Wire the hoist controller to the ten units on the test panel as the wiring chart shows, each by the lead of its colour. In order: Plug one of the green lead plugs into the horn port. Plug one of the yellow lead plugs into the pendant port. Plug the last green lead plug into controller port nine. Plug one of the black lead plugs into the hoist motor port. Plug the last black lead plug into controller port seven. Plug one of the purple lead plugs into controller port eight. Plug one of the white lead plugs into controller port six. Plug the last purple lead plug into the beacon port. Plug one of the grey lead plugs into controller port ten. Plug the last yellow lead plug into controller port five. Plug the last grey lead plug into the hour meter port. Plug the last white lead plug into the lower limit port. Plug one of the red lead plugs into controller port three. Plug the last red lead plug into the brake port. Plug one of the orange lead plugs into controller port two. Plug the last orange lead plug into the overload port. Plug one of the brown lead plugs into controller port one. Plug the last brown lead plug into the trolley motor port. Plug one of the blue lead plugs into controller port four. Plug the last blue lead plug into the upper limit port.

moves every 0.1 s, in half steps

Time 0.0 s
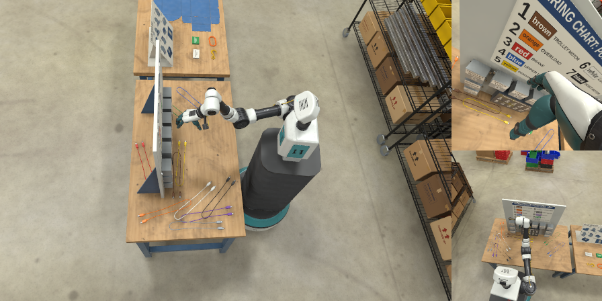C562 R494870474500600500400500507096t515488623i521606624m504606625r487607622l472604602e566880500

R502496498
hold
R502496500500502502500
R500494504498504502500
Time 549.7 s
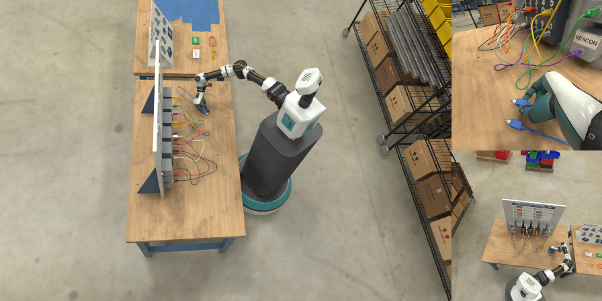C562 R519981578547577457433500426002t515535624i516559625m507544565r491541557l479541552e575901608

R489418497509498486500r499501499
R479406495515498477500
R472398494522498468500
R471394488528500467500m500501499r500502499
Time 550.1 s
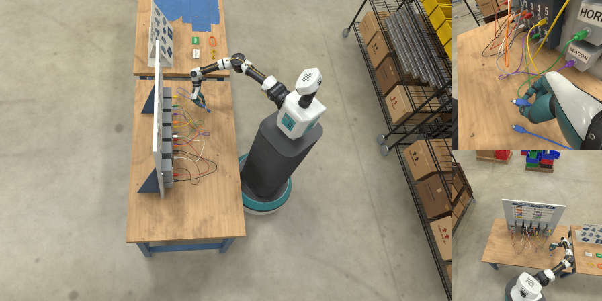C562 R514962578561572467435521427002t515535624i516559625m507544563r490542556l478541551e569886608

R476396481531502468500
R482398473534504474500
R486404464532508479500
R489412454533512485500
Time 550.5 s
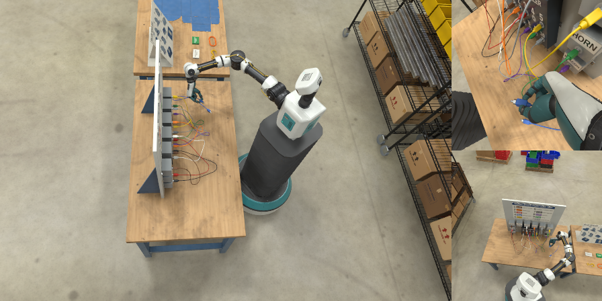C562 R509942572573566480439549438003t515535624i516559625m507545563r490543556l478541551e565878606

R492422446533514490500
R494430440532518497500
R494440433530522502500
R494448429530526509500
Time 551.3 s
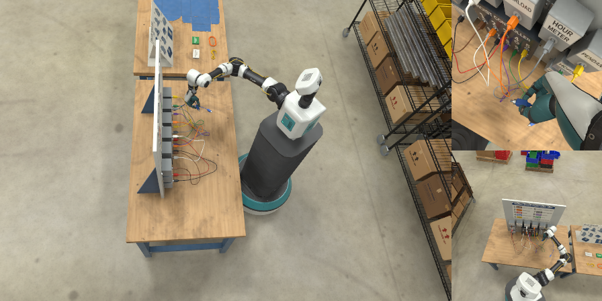C562 R504923544554583484416553488003t516535624i516559625m507545563r490543556l478541551e563888602

R495486426513540534500
R499494433507540535500
R501500441504538534500
R506504447500538534500
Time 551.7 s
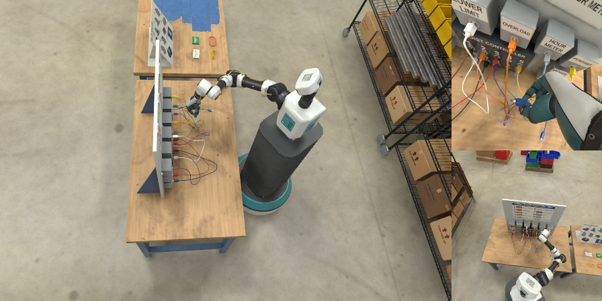C562 R502922532530593477407533513003t516535624i516560625m507545563r490543556l478541551e561906592

R507506453496536531500
R511508460493536531500
R516510465491534530500
R521512471487534527500
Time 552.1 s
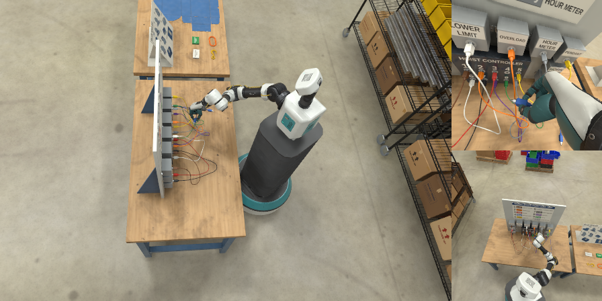C562 R503925522498594467409512539003t516535624i516560625m507545563r490543556l478541551e566926578

R523514475486532525500
R525516478486532525500
R527518479485534523500
R530522480484534522500
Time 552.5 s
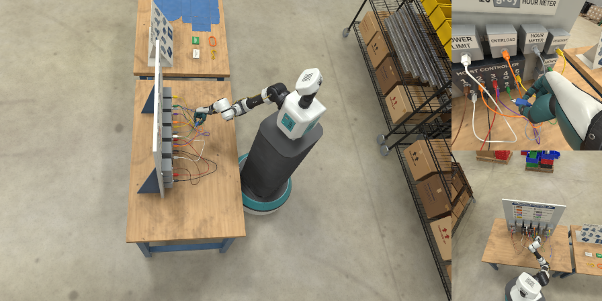C562 R507928517473588460420502559003t516535624i516560625m507545563r490543556l478541551e579943561

R532528479483536520500
R532532479483536520500
R528534476485540519500
R509534475491540514500
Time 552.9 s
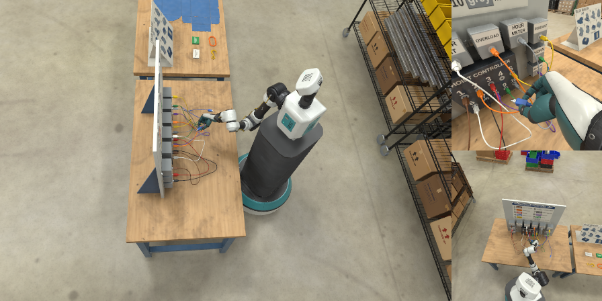C562 R512935513451578461438501579003t516535624i516560625m507545563r490543556l478541551e599954541

R489534470497538506500
R474532471499536503500
R470528473501532502500
R470526477500532500500
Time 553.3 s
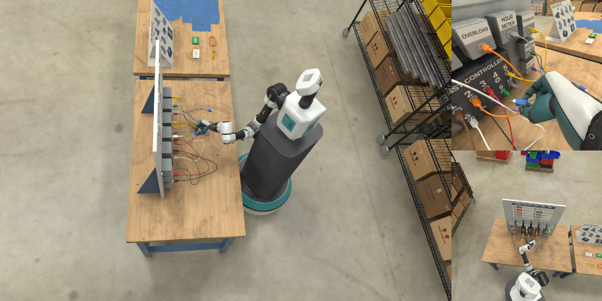C562 R506942508441577474460500591003t516535624i516560625m507545563r490543556l478541551e603953527

R471522483500532500500
R468522490500532500500
R465522493500530500500
R455520501500528500500
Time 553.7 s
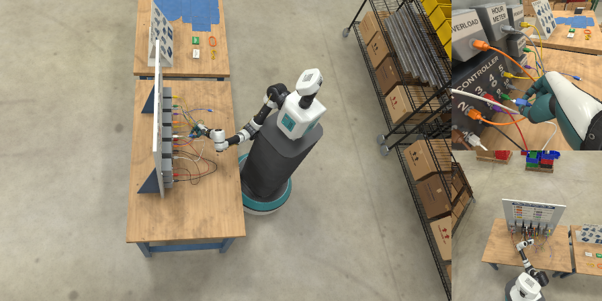C562 R500947506438577486479500598003t516535624i516560625m507545563r490543556l478541551e597949521

R447518507500526500500
R444514518500518500500
R445510524500510500500
R446506526
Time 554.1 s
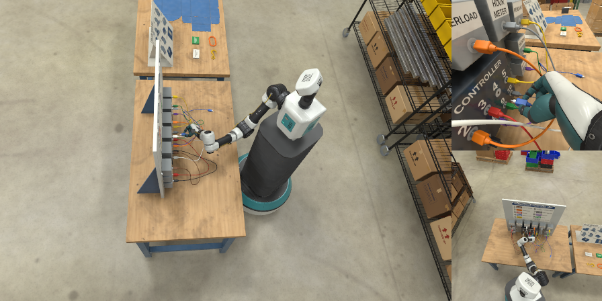C562 R486951510436577496493500600003t516535624i516560625m507545563r490543556l478541551e585944522

R451502523t500513496i502486495
R471498513
hold
hold
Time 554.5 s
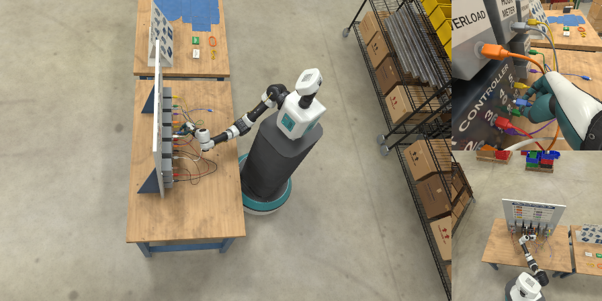C562 R480952513436577495493500600003t515535624i516560625m507545563r490543556l478541551e580942524

R504496500
hold
hold
R501498502
R501498502
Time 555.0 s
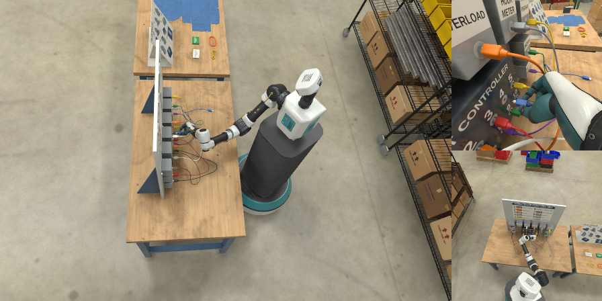C562 R480952513436577495493500600003t515535624i516559625m507545563r490543556l478541551e580942524

hold
hold
R497496499500504500500
R494496497502506499500
R490496494502508499500
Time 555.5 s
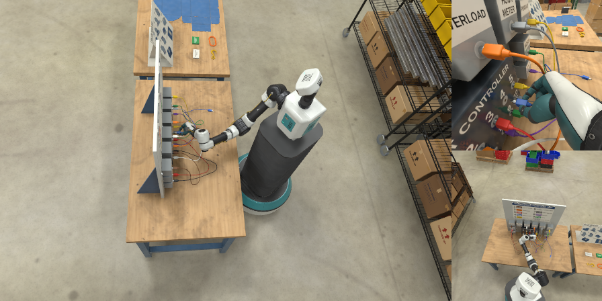C562 R479952513436577497495500600003t515535624i516560625m507545563r490543556l478541551e579941523

R490496494500508500500
R491496496500506500500
R495496498
R496496500
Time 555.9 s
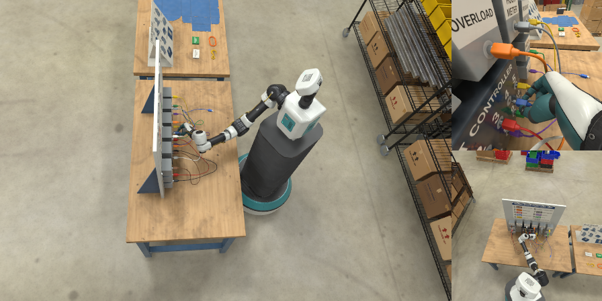C562 R477952512437577500499499600003t515535624i516560625m507545563r490543556l478541551e576938521

R496496500
R495496498
R494496497
R495496498
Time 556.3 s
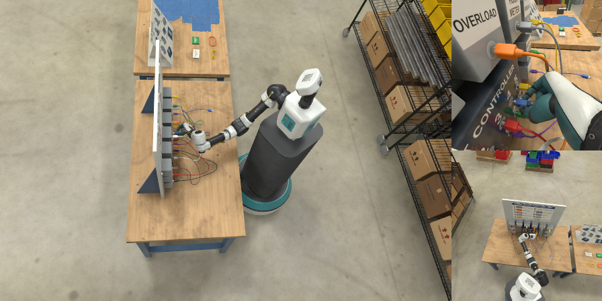C562 R476952512437577500500499600003t514535624i516560625m507545563r490543556l478541551e575937520

hold
hold
hold
hold
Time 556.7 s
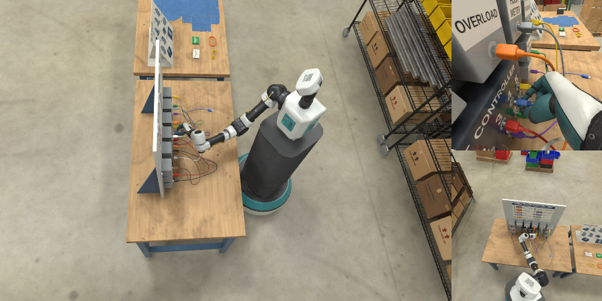C562 R476952512437578500500499600003t514535624i516560625m507545563r490543556l478541551e575937520

R500496496
Rt504522491i504477490m500499501r500500501l500500501
R495498494t506533484i506467482
R492498493i507466482
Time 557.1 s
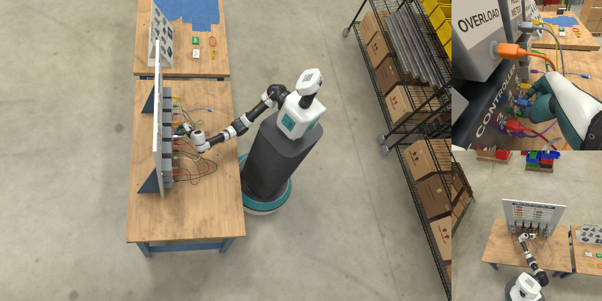C562 R475952512437578501500499600001t513536623i516559625m507544563r490543557l478542552e575937520

R488496490t506533484m500501500
R486498491r500500499l500500499
R484498490
R481500490
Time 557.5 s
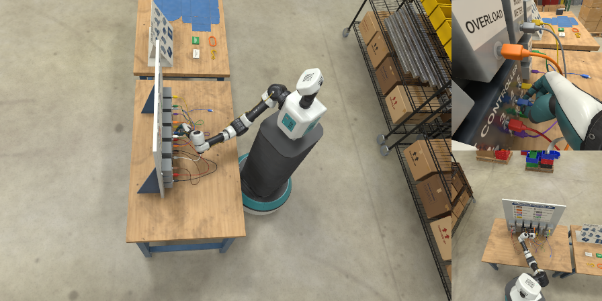C562 R474952511437578501500499600001t513537623i516560625m507545563r490543556l478542551e573935519

R480500488
R483500489
hold
R488500490i507463481
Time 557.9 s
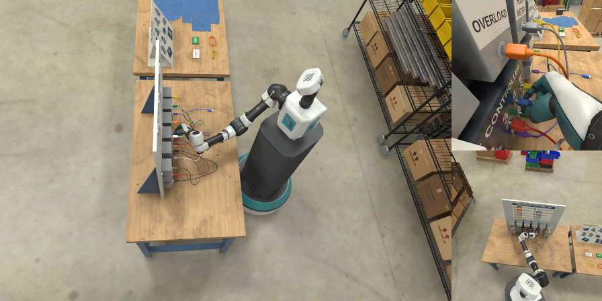C562 R473952511437578501501499600000t512538623i515561626m507545563r490543556l478542551e572934518

R494500492
R500500496
R506500499
R510498502
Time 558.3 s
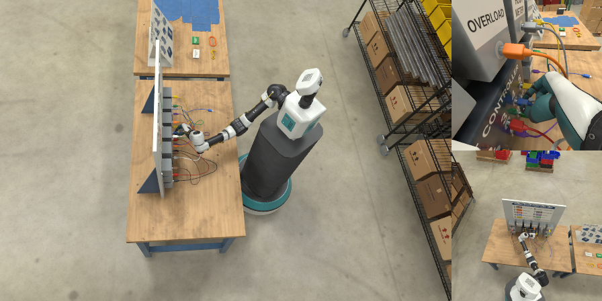C562 R474952511437577501500499600000t514538623i516561626m507545563r490543556l478542551e573936519

R509498500
Rt505533483
R508496498
hold
hold
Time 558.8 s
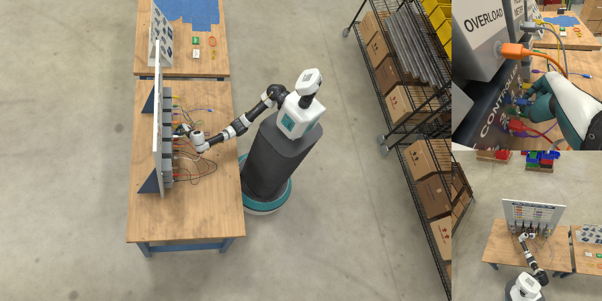C562 R474952512437577500500499600001t514537623i517560626m507545563r490543556l478542551e574936520

R504496500
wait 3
Rt503529487i505469485
Rt501513496i502486496
Rt500499500i500501500
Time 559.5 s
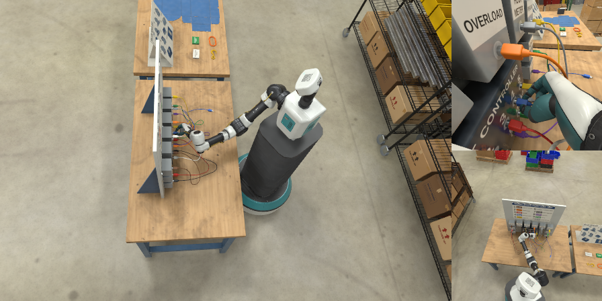C562 R474952512437577500499499600002t514536624i517561626m507545563r490543556l478542551e574936520

Rt500498500i500503500
Rt500496499i499504499
Rt500490500i499508499m500499504r500499504l501499503
Rm500500506
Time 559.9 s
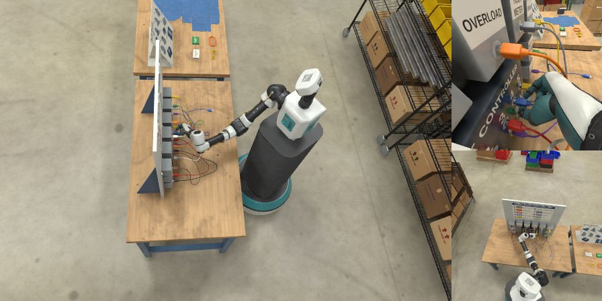C562 R474952512437577500499499600012t514529624i516568625m507545566r490542558l478541552e574937520

Ri499503500m499500506r500498507l501498506
Rm499500505
Rm500499504r500501503l500500503
Rt501500500m500499504r500500502l500500502
Ri500499500r500500502l500500502
